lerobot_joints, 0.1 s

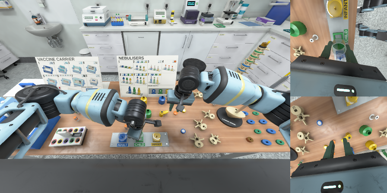R joints 95 39 -80 112 78 -93 77, 446 -155 154, 0 2 -100, 11 99 2, 28. L joints 97 20 -97 118 -108 86 -9, 339 32 93, -1 0 -100, -95 31 1, 41. Torso joints 445. Base. Head 0 50. Camera 169 0 593, 64 0 -77, 0 -100 0
{"right_j1.pos": 95.2, "right_j2.pos": 39.3, "right_j3.pos": -79.6, "right_j4.pos": 111.9, "right_j5.pos": 78.0, "right_j6.pos": -93.1, "right_j7.pos": 77.0, "right_grip.pos": 26, "left_j1.pos": 96.8, "left_j2.pos": 20.2, "left_j3.pos": -97.1, "left_j4.pos": 118.0, "left_j5.pos": -108.3, "left_j6.pos": 86.0, "left_j7.pos": -8.5, "left_grip.pos": 37, "t1.pos": 444.8, "forward.pos": 0.0, "left.pos": 0.0, "turn_left.pos": 0.0, "pan.pos": 0.0, "tilt.pos": 50.3}

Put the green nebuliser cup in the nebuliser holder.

{"right_j1.pos": 95.0, "right_j2.pos": 39.4, "right_j3.pos": -79.8, "right_j4.pos": 111.9, "right_j5.pos": 77.7, "right_j6.pos": -92.9, "right_j7.pos": 76.8, "right_grip.pos": 26, "left_j1.pos": 96.3, "left_j2.pos": 20.0, "left_j3.pos": -97.5, "left_j4.pos": 117.7, "left_j5.pos": -109.1, "left_j6.pos": 85.5, "left_j7.pos": -8.6, "left_grip.pos": 34, "t1.pos": 444.8, "forward.pos": 0.0, "left.pos": 0.0, "turn_left.pos": 0.0, "pan.pos": 0.0, "tilt.pos": 50.3}
